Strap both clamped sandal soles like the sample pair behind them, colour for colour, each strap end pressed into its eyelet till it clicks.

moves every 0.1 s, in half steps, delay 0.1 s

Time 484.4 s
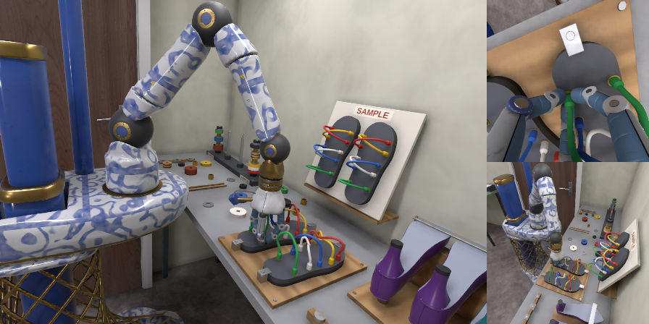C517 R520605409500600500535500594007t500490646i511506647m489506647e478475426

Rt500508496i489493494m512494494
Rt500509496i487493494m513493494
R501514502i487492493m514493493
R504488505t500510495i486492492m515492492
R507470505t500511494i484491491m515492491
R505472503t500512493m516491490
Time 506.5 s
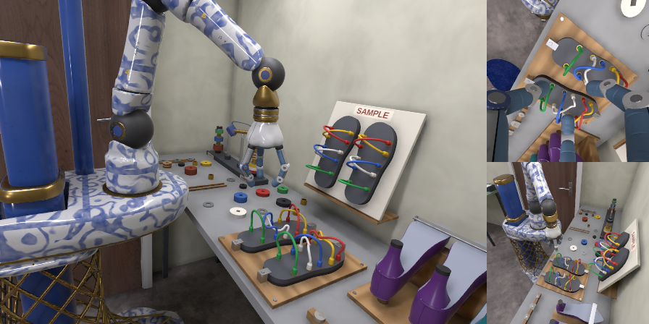C517 R514563412506600502581494558050t500467646i529517646m471516647e443460427

hold
R500500500
hold
hold
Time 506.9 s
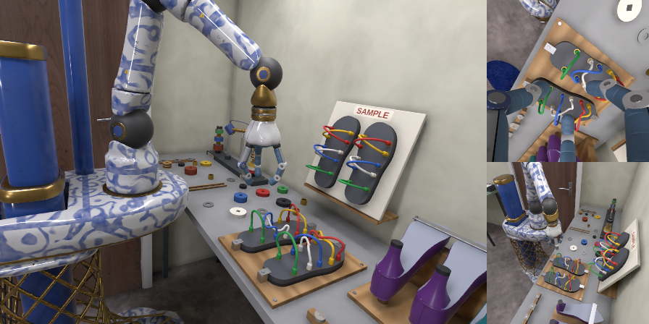C517 R514563413505600503581494558050t500467646i529517646m471516647e442459427

hold
hold
hold
hold
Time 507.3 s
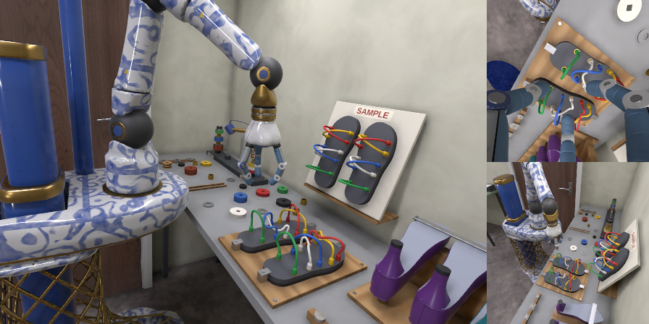C517 R514563413505600503581494558050t500467646i529517646m471516647e442459427

hold
hold
hold
hold
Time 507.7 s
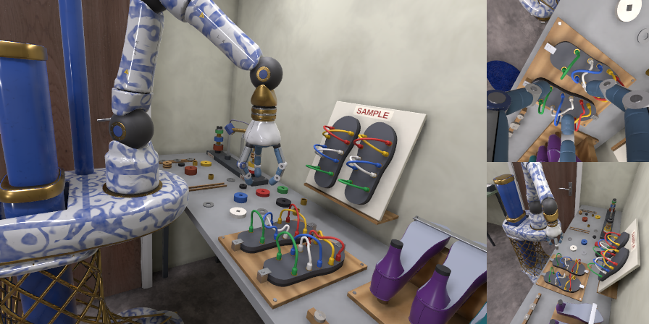C517 R514563413505600503581494558050t500467646i529517646m471516647e442459427

done
